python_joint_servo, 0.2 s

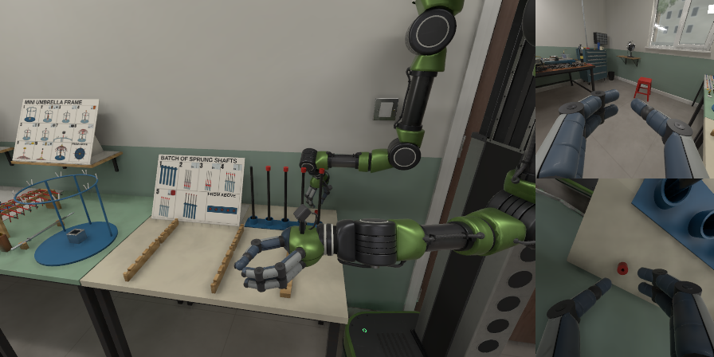R joints 20 -5 91 -32 -109 -51, 354 -383 779, 5 -5 -100, 88 47 2, 35, tips 0 -27 145, 12 26 146, -12 26 147. L joints 12 -12 109 66 -25 26, 604 331 1045, 87 49 -8, 49 -87 -3, 16, tips 0 17 146, 12 -16 147, -12 -16 146. Torso joints 699. Base. Camera 562 679 1364, 1 -92 -40, -100 -1 -2
right.servo_j([0.345, -0.086, 1.591, -0.561, -1.903, -0.887])
right.gripper.move(0.035)
right.move_thumb(0.000, -0.027, 0.145)
right.move_index(0.012, 0.026, 0.146)
right.move_middle(-0.012, 0.026, 0.147)
left.servo_j([0.212, -0.216, 1.894, 1.145, -0.442, 0.462])
left.gripper.move(0.016)
left.move_thumb(0.000, 0.017, 0.146)
left.move_index(0.012, -0.016, 0.147)
left.move_middle(-0.012, -0.016, 0.146)
torso.move(0.699)
base.move(0.000, 0.000, 0.000)

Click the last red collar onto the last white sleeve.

right.servo_j([0.353, -0.062, 1.492, -0.547, -1.876, -0.816])
left.servo_j([0.213, -0.218, 1.896, 1.147, -0.442, 0.460])
left.move_middle(-0.012, -0.015, 0.146)
